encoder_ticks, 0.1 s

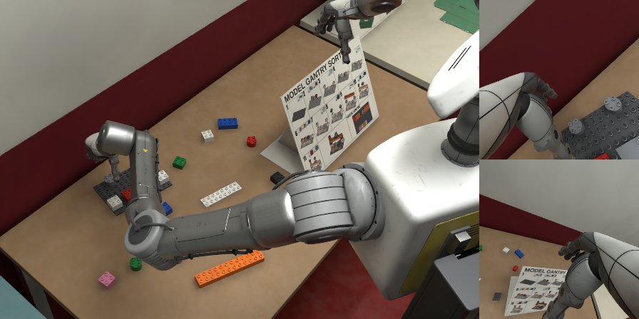R joints 92 50 -58 111 -110 97 -103, 560 -53 500, 0 0 -100, 100 0 0, 104, tips 9 -10 133, 25 112 135, 7 113 135, -11 113 131. L joints 27 43 -26 72 27 -54 41, 720 499 91, 0 0 -100, -95 -32 0, 72, tips 9 10 133, 16 -111 135, 7 -46 83, -11 -43 71. Torso joints 931. Base. Camera -386 624 1306, 61 -30 -74, -37 -93 7
3092,2613,1392,3305,793,3147,872,104,9,-10,133,25,112,135,7,113,135,-11,113,131,2360,2537,1748,2867,2355,1432,2512,72,9,10,133,16,-111,135,7,-46,83,-11,-43,71,931,0,0,2048

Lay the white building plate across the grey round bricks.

3092,2613,1392,3306,793,3147,872,104,9,-10,133,25,112,135,7,113,135,-11,113,131,2356,2540,1752,2885,2355,1420,2517,66,10,4,134,16,-107,136,7,-46,81,-11,-43,70,931,0,0,2048
